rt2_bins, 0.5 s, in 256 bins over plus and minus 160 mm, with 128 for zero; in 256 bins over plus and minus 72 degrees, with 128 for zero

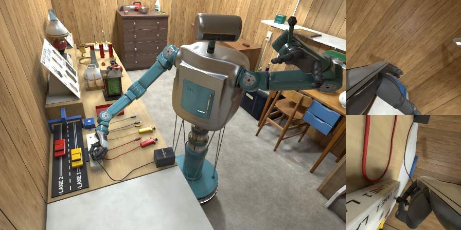R 684 -238 58, 87 -5 -50, 8 100 5, 2, tips 18 34 106, 18 57 108, 6 46 62. L 410 422 658, 99 -14 -7, -13 -98 14, 96, tips 15 12 123, 21 -106 124, 4 -106 125. Base. Camera 1036 458 871, -67 -45 -59, -60 80 7

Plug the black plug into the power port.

0 128 128 127 128 128 128 255 129 134 124 129 123 125 128 128 128 128 128 128 128 128 128 0 128 128 128 128 128 128 128 128 128 128 128 128
